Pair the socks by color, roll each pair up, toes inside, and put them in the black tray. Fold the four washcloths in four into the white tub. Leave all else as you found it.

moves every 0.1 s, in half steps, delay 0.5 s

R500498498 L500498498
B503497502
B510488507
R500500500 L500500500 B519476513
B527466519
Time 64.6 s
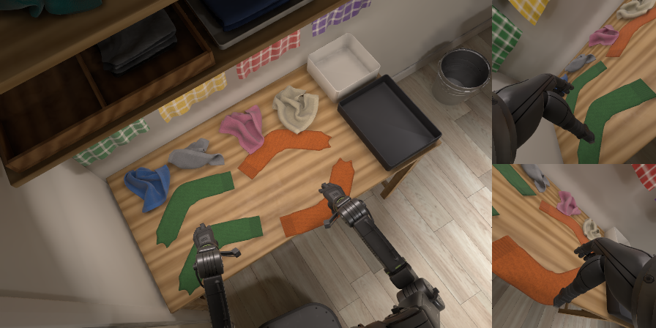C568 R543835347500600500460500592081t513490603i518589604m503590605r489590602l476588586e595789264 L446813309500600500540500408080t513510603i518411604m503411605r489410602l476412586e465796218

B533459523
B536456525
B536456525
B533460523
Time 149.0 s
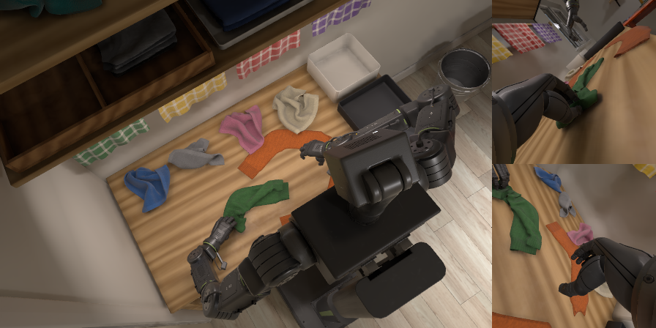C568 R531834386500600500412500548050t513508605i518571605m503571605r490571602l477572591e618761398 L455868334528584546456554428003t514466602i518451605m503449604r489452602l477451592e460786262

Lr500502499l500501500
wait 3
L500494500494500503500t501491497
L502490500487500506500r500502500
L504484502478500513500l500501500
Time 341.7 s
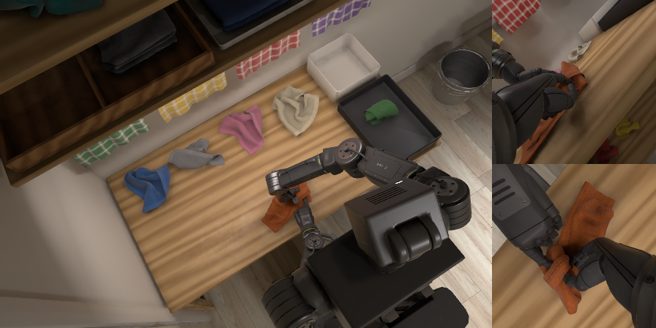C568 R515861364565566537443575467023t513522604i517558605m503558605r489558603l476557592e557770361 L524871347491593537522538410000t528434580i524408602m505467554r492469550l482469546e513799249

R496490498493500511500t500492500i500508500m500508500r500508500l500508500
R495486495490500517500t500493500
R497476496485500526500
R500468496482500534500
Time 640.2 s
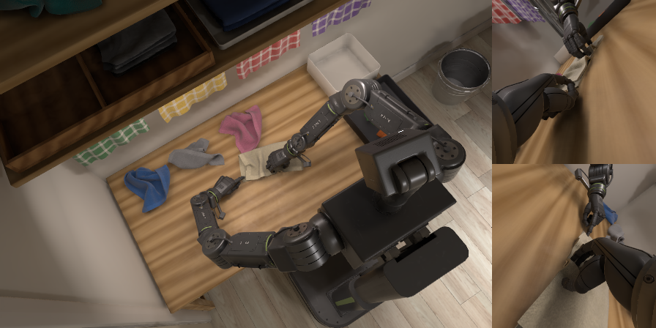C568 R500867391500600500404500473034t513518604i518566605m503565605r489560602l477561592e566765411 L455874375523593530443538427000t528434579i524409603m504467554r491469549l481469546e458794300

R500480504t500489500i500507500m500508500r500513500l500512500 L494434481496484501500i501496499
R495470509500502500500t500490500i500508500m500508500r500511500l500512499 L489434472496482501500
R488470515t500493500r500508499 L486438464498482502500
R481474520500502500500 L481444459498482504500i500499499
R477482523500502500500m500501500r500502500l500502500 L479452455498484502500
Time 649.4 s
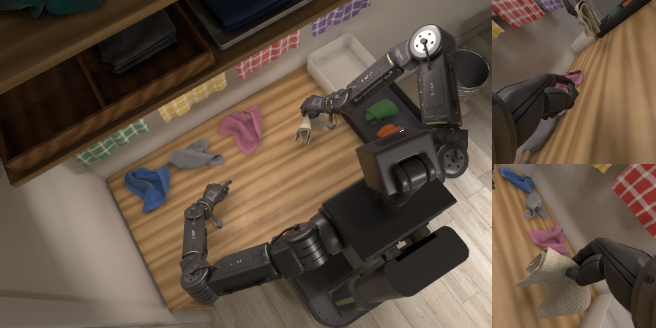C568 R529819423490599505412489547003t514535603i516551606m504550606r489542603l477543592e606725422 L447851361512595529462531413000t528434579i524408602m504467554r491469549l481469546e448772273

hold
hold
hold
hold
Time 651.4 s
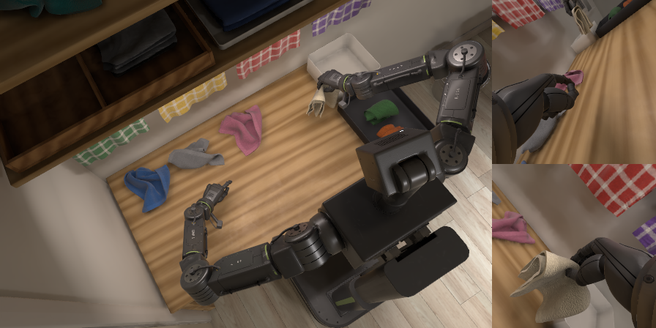C568 R544814450481596519428473564003t514535603i518550607m502550606r489543603l477542592e635744421 L447851361512595529462531413000t528434579i524408602m504467554r491469549l481469546e448772273

R539500573511512507500m502486494
R541502576511512507500
R541502578511510507500
R540502580511510507500m500486493e496514501
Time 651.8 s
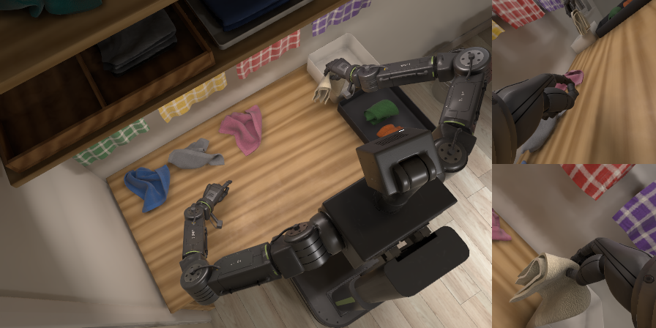C568 R550814463476594526438465570003t513535603i519550607m502550607r489543603l477542592e641748418 L447851361512595529462531413000t528434579i524408602m504467554r491469549l481469546e448772273

R539502577511510507500
R535504575511510507500r500498500
R530504570511510507500
R526508564511510507500
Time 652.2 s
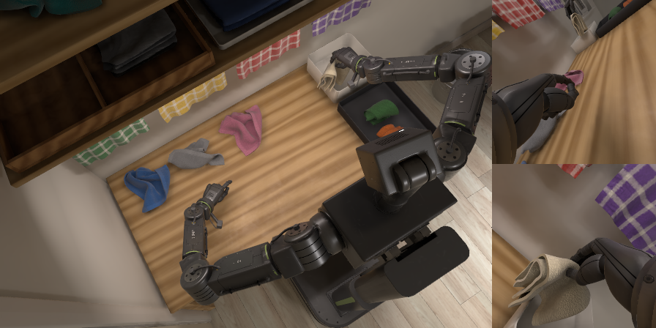C568 R556814477474591534445458572003t513535603i519550606m504550607r489542603l477542592e643751417 L447851361512595529462531413000t528434579i524408602m504467554r491469549l481469546e448772273

R521514555511508507500
R516524548509506505500
R509540539507504505500
R506552531506502503500
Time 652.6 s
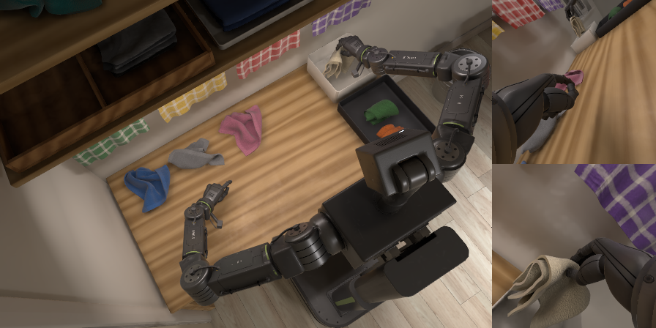C568 R562815491472587541451451572003t513535603i519550607m504551607r489542603l477542592e642754418 L447851361512595529462531413000t528434579i524408602m504467554r491469549l481469546e448772273

R505554521506502503500
R504546513
R501528506
hold
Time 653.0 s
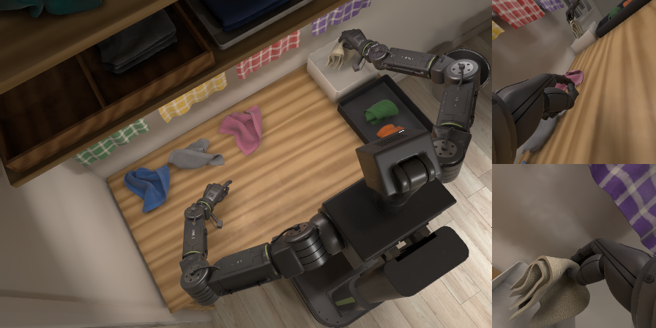C568 R565818502471584547456445571003t513535603i519550607m504551607r489542603l477542592e638761418 L447851361512595529462531413000t528434579i524408602m504467554r491469549l481469546e448772273

hold
R502498498
hold
hold
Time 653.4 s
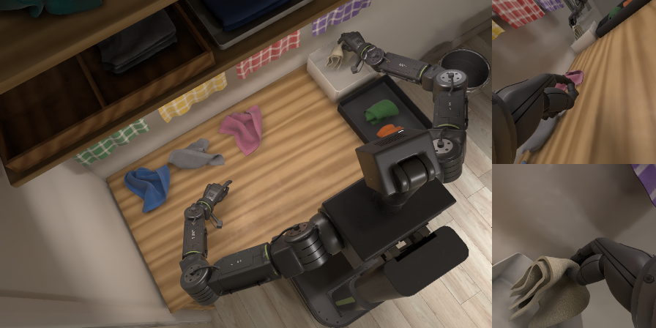C568 R566827506470582549457443570002t513535603i519550607m504551607r489542603l477542592e634772417 L447851361512595529462531413000t528434579i524408602m504467554r491469549l481469546e448772273

hold
hold
hold
hold
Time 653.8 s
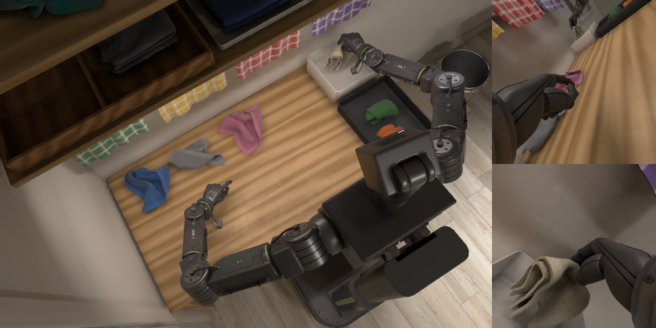C568 R566828506470582549457443570002t513535603i519550607m504551607r489542603l477542592e633774416 L447851361512595529462531413000t528434579i524408602m504467554r491469549l481469546e448772273

hold
hold
hold
hold
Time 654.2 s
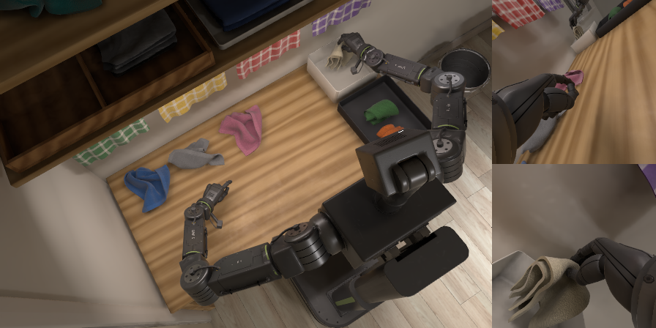C568 R566828506470582549457443570002t513535603i519550607m504551607r489542603l477542592e633774416 L447851361512595529462531413000t528434579i524408602m504467554r491469549l481469546e448772273

hold
Re495520491
Re496532485
Re496540481
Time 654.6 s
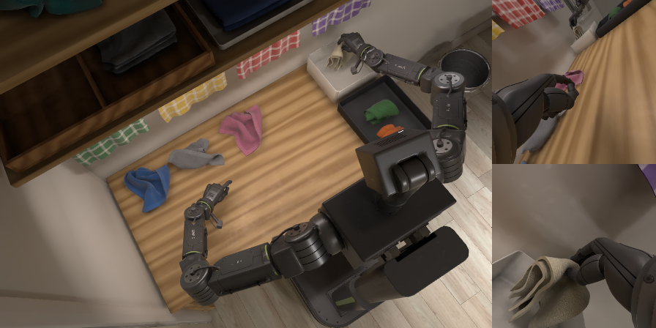C568 R566828506470582549457443570002t513535603i519550607m504551607r489542603l477542592e633774416 L447851361512595529462531413000t528434579i524408602m504467554r491469549l481469546e448772273

Re496538483
Re494534485
Re494532485
Re492530487
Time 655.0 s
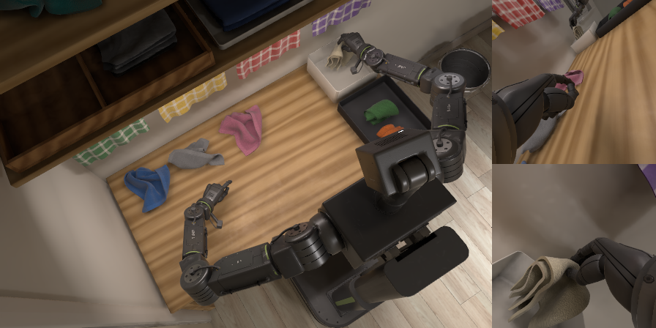C568 R566828506470582549457443570002t513535603i519550607m504551607r489542603l477542592e633775416 L447851361512595529462531413000t528434579i524408602m504467554r491469549l481469546e448772273

Re490530487
Re490528487
Re488528486
R502498496498500498500e491520491
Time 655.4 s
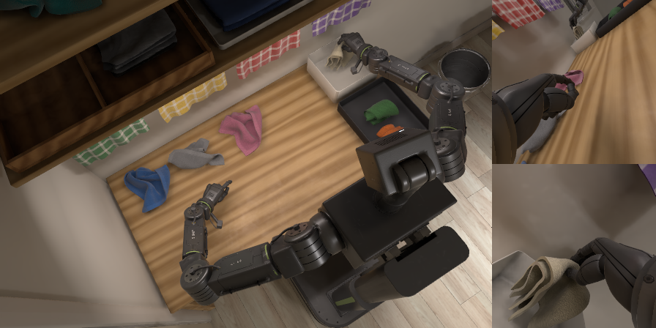C568 R566828506470582549457443570002t513535603i519550607m504551607r489542603l477542592e633781413 L447851361512595529462531413000t528434579i524408602m504467554r491469549l481469546e448772273

R505498491493500495500e502500500
R508498485483500490500e513476510
R513498477474500485500e522454519
R516500472468500480500e521444523
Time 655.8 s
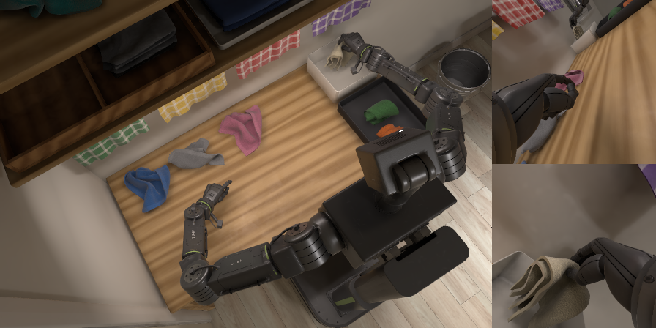C568 R566828506470582549457443570002t513535603i519550607m504551607r489542603l477542592e632786411 L447851361512595529462531413000t528434579i524408602m504467554r491469549l481469546e448772273

R520500470464500479500e517444522
R520502468462500479500
R518500468462500479500
R518500470464500479500t505530483r500498499
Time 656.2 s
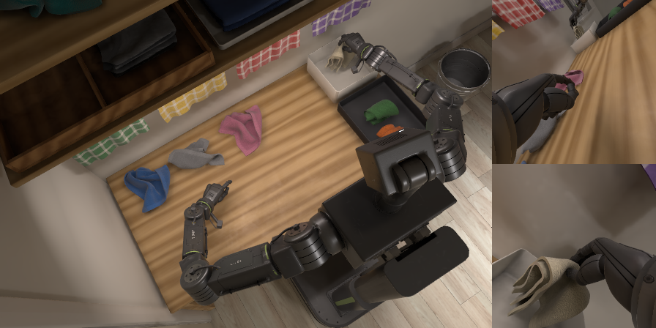C568 R567828505473586544455449573003t513535603i519550606m504551607r489542603l477542592e632787410 L447851361512595529462531413000t528434579i524408602m504467554r491469549l481469546e448772273

R516500472466498480500
R513500475470498482500
R511500479476498485500
R508498485483500490500
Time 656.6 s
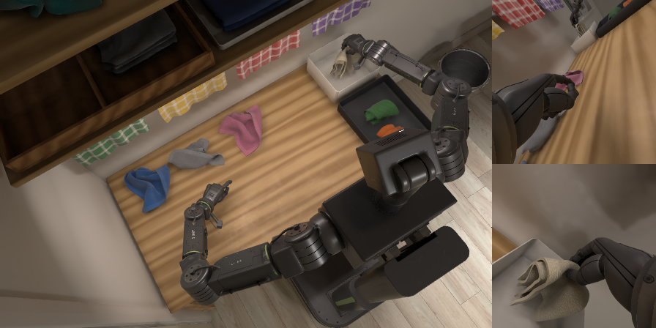C568 R570829499485596525450471582003t513534604i519549606m504550607r489542603l477542592e636778413 L447851361512595529462531413000t528434579i524408602m504467554r491469549l481469546e448772273

hold
R502498496
Rl500499500
hold
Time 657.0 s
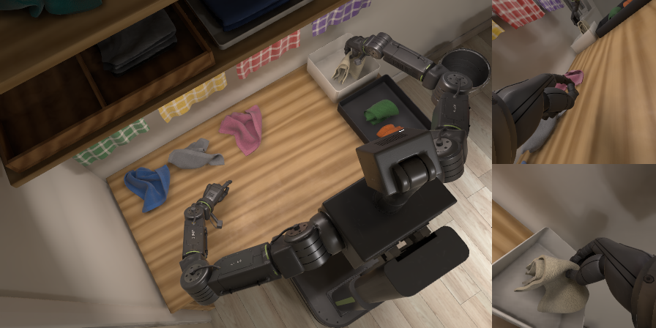C568 R573829494496600506447493585003t513534604i519549606m504549607r489541603l477542592e635773416 L447851361512595529462531413000t528434579i524408602m504467554r491469549l481469546e448772273

hold
hold
hold
hold
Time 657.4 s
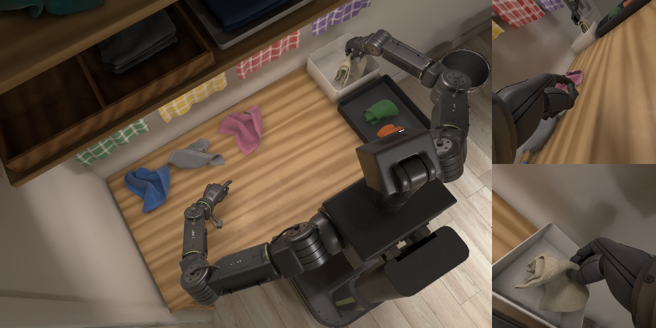C568 R574829493500600500447500585001t512535604i519548606m504549607r489541603l477542592e634772416 L447851361512595529462531413000t528434579i524408602m504467554r491469549l481469546e448772273

hold
hold
R499498496 B500498500
R495498493 B501496500
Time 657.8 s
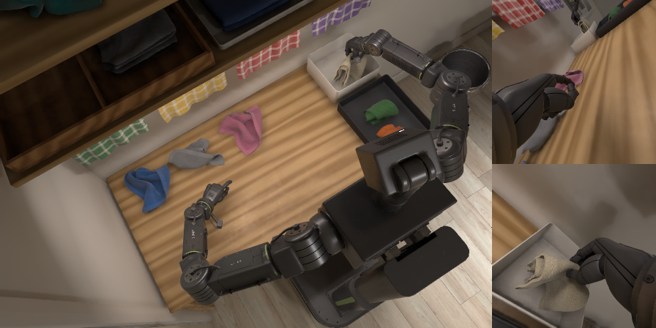C568 R574829493500600500447500585001t512535604i519548606m504549607r489541603l477541592e634772416 L447851361512595529462531413000t528434579i524408602m504467554r491469549l481469546e448772273

R493500489 B501495500
R492500487 B501493500
R488500484 B502491500
R484498482 B503489501
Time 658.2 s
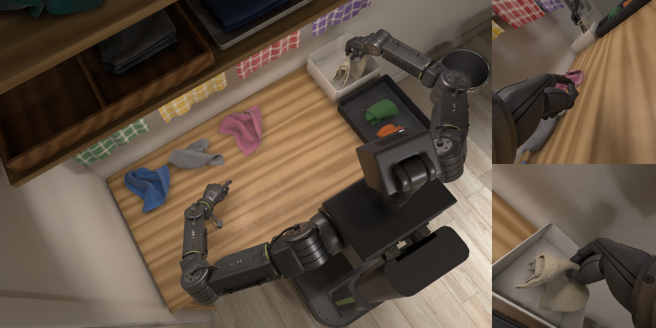C568 R574829493500600500447500585001t512535604i519548606m504549607r489541603l477541592e634772416 L447851361512595529462531413000t528434579i524408602m504467554r491469549l481469546e448772273

R482500480 B503488501
R479500477 B502487501
R477498475 B502486500
R475496473 B503485500
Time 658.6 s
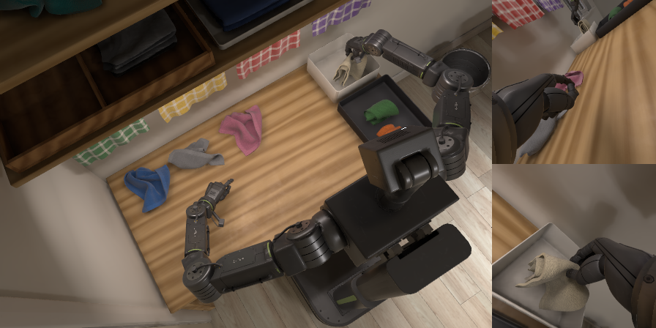C568 R574829493500600500447500585001t512535604i519548606m504549607r489541603l477541592e636773418 L449851363512595529462531413000t528434579i524408602m504467554r491469549l481469546e450772275

R475498473 B503485500
R473500472 B503485501
R473500472 B503484501
R473498470 B503484501
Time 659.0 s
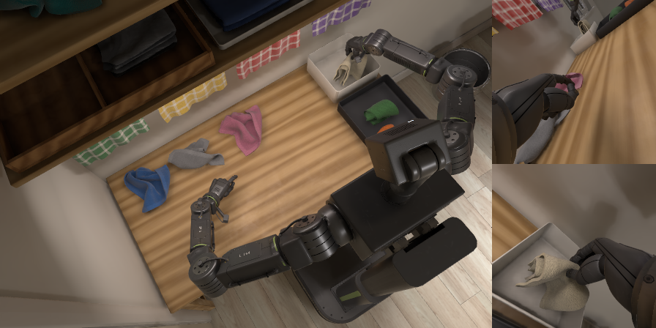C568 R574829494500600500447500585001t512535604i519548606m504549607r489541603l477541592e639773421 L453851366512595529462531413000t528434579i524408602m504467554r491469549l481469546e454772278

R475498471 B503485500
R477498473 B503486500
R477498475 B503487500
R479498477 B503488501
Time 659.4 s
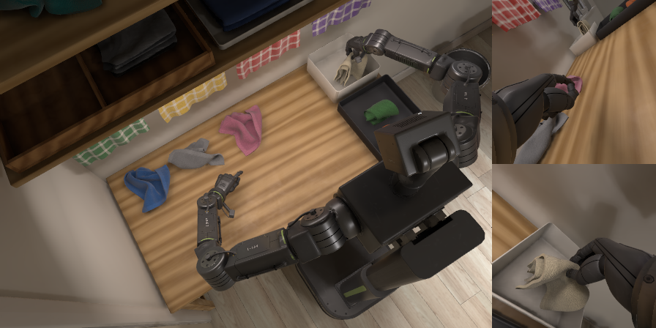C568 R574829494500600500447500585001t512535604i519548606m504549607r489541603l477541592e644774426 L458851371512595529462531413000t528434579i524408602m504467554r491469549l481469546e459772282

R480498479e491498505 B502489501
R482498482 B502490500
R486496484 B502492500
R490498487 B501494500
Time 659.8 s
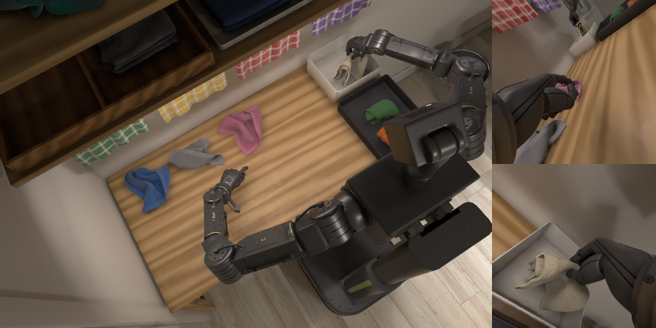C568 R575829494500600500447500585001t512535604i519548606m504549607r489541603l477541592e648775430 L463851375512595529462531413000t528434579i524408602m504467554r491469549l481469546e464772287

R493498489 B500496500
R497498492
R499498494500502500500
hold
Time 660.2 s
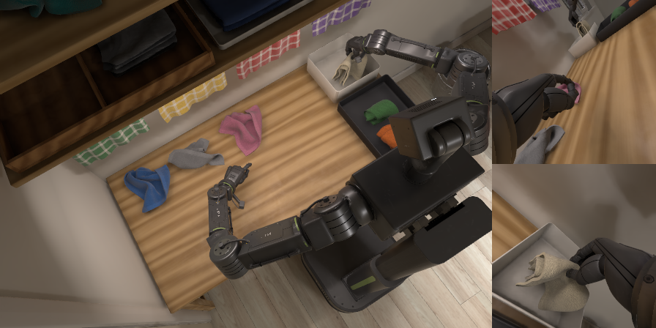C568 R574829494500600500447500585001t512535604i519548606m504549607r489541603l477541592e651775434 L466851378512595529463531413000t528434579i524408602m504467554r491469549l481469546e468772290

hold
hold
hold
Rt505530483
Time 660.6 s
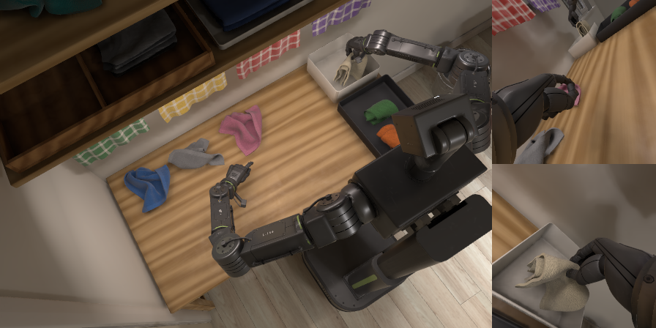C568 R574829493500600500447500585001t512535604i519548606m504549607r489541603l477541592e652775435 L467851379512595529462531413000t528434579i524408602m504467554r491469549l481469546e469772291

hold
hold
hold
hold
R502496498e500508502 L502496498e498504498
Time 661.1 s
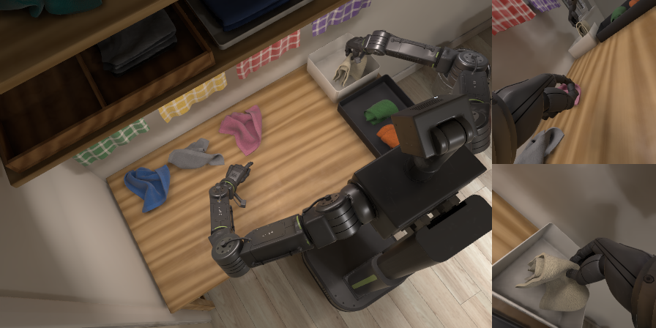C568 R574829493500600500448500585001t512535604i519548606m504549607r489541603l477541592e652775435 L467851379512595529463531413000t528434579i524408602m504467554r491469549l481469546e469772291

Re501514504 Le497508494
Re501522504 Le495512491
Re501524504 Le495514491
R500498498e501524504 L500500498e495516491
Re500522504 Le497516494
R502500498 L502500500
hold
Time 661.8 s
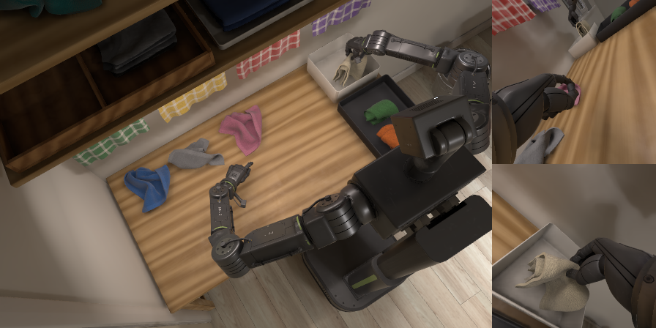C568 R574829493500600500448500585001t512535604i519548606m504549607r489541603l477541592e652776435 L467851379512595529463531413000t528434579i524408602m504467554r491469549l481469546e469772291

hold
hold
hold
hold
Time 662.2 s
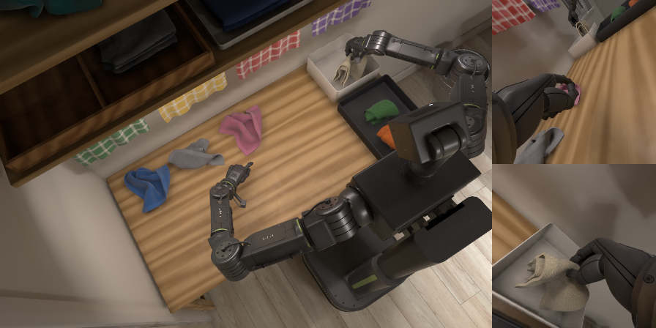C568 R574829493500600500448500585001t512535604i519548606m504549607r489541603l477541592e653780436 L467851379512595529462531413000t528434579i524408602m504467554r491469549l481469546e468775289

hold
R505504491
R510512483
R515522476
R515530474
R513536477
R510540485
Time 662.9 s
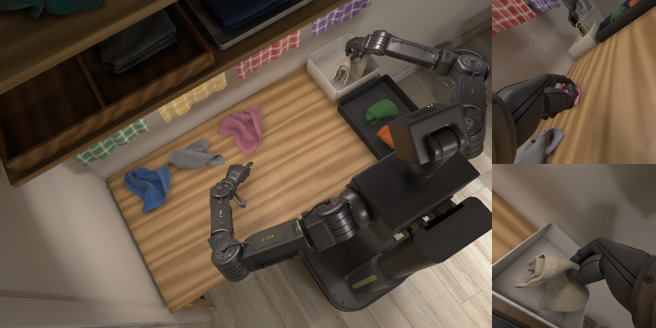C568 R574829493500600500448500585001t512535604i519548606m504549607r489541603l477541592e653781436 L467851379512595529463531413000t528434579i524408602m504467554r491469549l481469546e468775289

R505544493
R500546498
R498542504
R495538509502500500500
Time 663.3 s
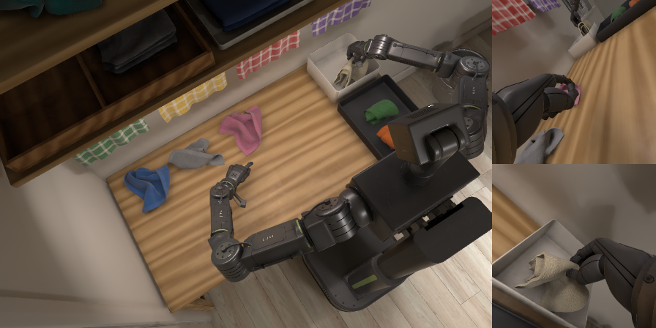C568 R576833490500600500447500585001t512535604i519548606m504549607r489541603l477541592e656782435 L467851379512595529463531413000t528434579i524408602m504467554r491469549l481469546e468775289

R489532521
R484528528504500502500
R480524534504500502500
R479524536506500503500
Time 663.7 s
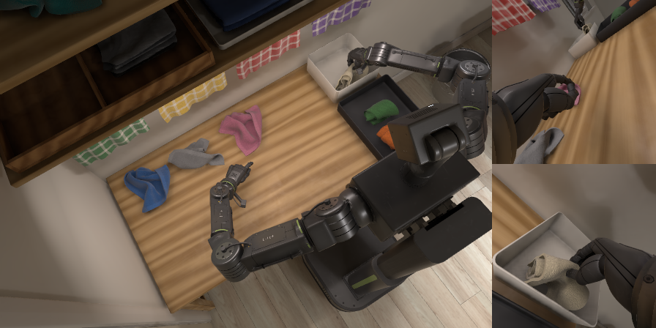C568 R577840488500600500448500585001t512535604i519548606m504549607r489541603l477541592e656785433 L467851379512595529463531413000t528434579i524408602m504467554r491469549l481469546e468775289

R479524536
R480526534504500502500
R482526532504500502500
R482526530506500503500
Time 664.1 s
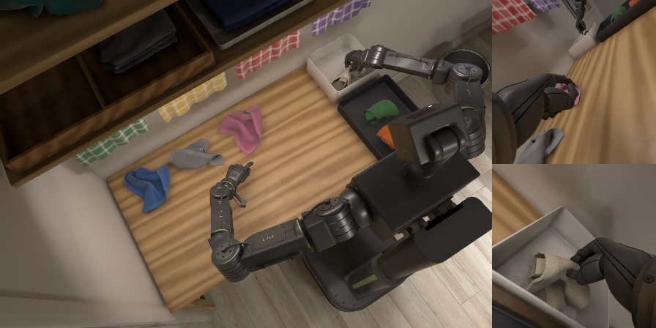C568 R575846491500600501447499585001t512535604i519548606m504549607r489541603l477541592e652788434 L467851379512595529463531413000t528434579i524408602m504467554r491469549l481469546e468775289

R484526530
R484528530
R482528530504500502500
R482528530
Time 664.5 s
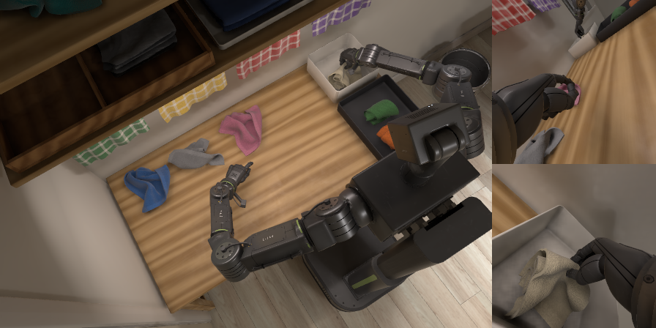C568 R571851498498600503447497585001t512535604i519548606m504549607r489541603l477541592e644791434 L467851379512595529463531413000t528434579i524408602m504467554r491469549l481469546e468775289

R485526526
R487524525
R490520519
R492514513
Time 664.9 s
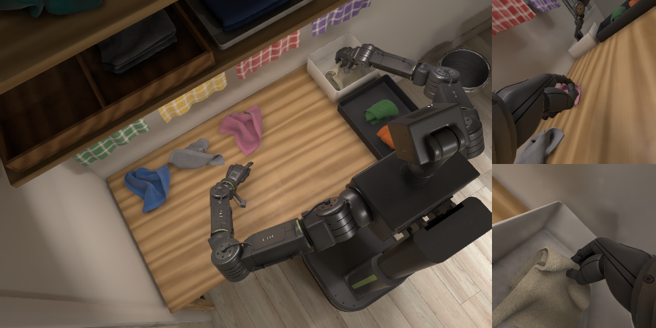C568 R568855503497600505447494585001t512535604i519548606m504549607r489541603l477541592e637793435 L467851379512595529463531413000t528434579i524408602m504467554r491469549l481469546e468775289

R497508506
R500504502 L502498498
hold
hold
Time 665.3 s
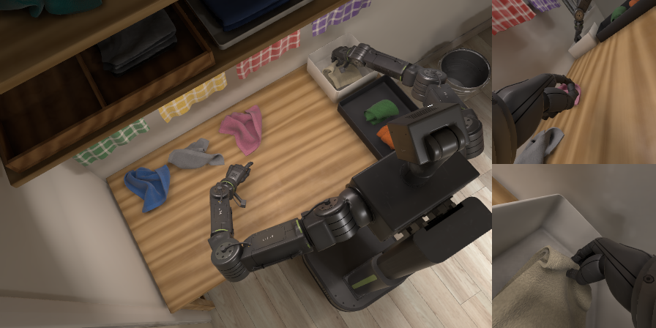C568 R564861509496600506447493585001t512535604i519548606m504549607r489541603l477541592e627794435 L467851379512595529463531413000t528434579i524408602m504467554r491469549l481469546e468775289

hold
hold
R502502498
R502502500t503522489i498484493m500490495r500501500l499502500
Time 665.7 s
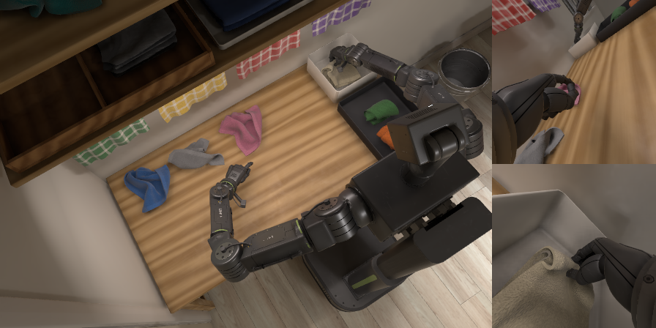C568 R563863510496600506447493585001t512535604i519548606m504549607r489541603l477541592e622794434 L467851379512595529463531413000t528434579i524408602m504467554r491469549l481469546e468775289

R500504500t501504497i499496497m500498497r500509500l499509501
Rt500497501i499499499m500499498l500506500
R500504500t501489501i499505499m500504498r500510499l500511500
Rt501492501i499502499m500501499r501504500l500505499
R502502500t501487500i499507499m500507499r501507500l500508500
R502504500t501491500i500503500m500502500r500503500l501504500
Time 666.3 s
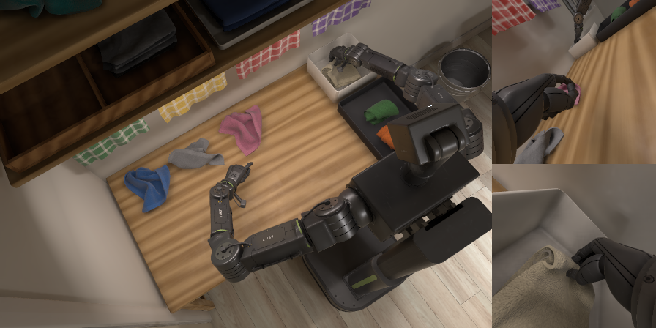C568 R563863511496600506447493585001t512535604i519549606m503549607r489541603l477541592e621794434 L467851379512595529463531413000t528434579i524408602m504467554r491469549l481469546e468775289

R502504500t501487500i500507500m500507500r500508500l500509500
R500502500t501484500i500509501m500509501r500509500l500511500
Rt500484500r500509500
Rt500487500
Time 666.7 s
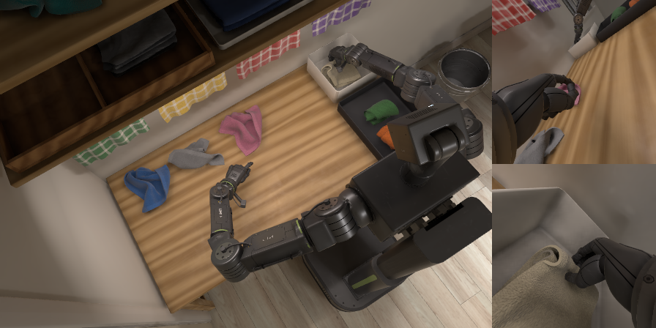C568 R562864511496600506447493585011t512528604i518552605m503553605r489552602l476552592e619794434 L467851379512595529463531413000t528434579i524408602m504467554r491469549l481469546e468775289

Rt500492500
Rt500496500
R504492497t500499501
R504482497t500501501
